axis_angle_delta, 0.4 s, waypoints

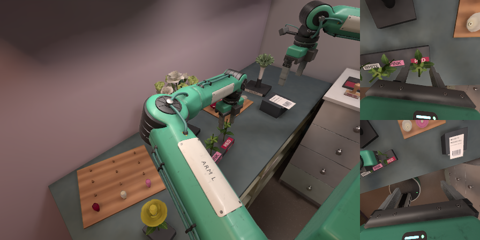R 450 -363 335, 0 0 -100, 0 -100 0, 110. L 554 -164 140, 0 -1 -100, -7 -100 1, 53. Base. Camera 177 345 687, 62 -43 -65, -59 -80 -3

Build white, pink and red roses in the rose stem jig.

right position: 0.0 0.0 0.0; rotation: -0.66 -0.75 0.01 0.1
left position: 0.0 0.0 2.0; rotation: 0.84 0.54 -0.05 0.5
base: 0.0 0.0 0.0
